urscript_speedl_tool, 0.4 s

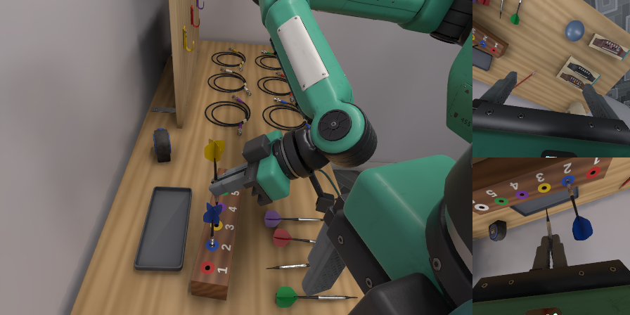R 1 358 326, -76 64 11, -19 -6 -98, 6. L 94 196 38, 0 100 0, 32 0 -95, 110. Camera 1292, 5 67 74, 100 -8 0

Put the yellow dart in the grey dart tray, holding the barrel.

speedl(in_tool([-0.040, -0.025, 0.026, 0.12, 0.42, 0.56]), a=5) # right
rq_move(255) # right
speedl(in_tool([0.000, 0.000, 0.000, 0.00, 0.00, 0.00]), a=5) # left
rq_move(0) # left
